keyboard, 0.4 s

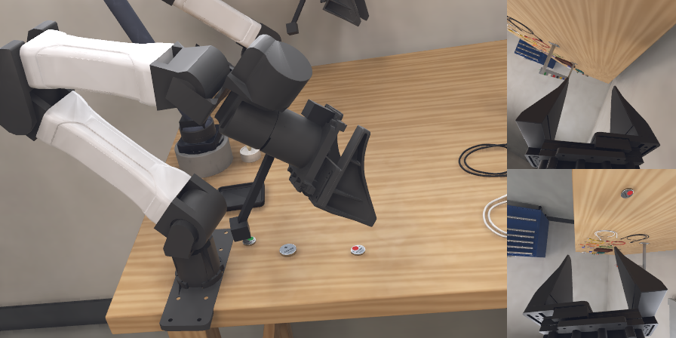R 40 457 621, 78 63 3, -22 22 95, 75. L 138 451 1264, 75 52 -40, 33 22 92, 75. Camera 573, -10 52 85, 98 19 0

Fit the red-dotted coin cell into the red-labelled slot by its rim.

R> a2 f9 w7 i1 q1 j1 x37
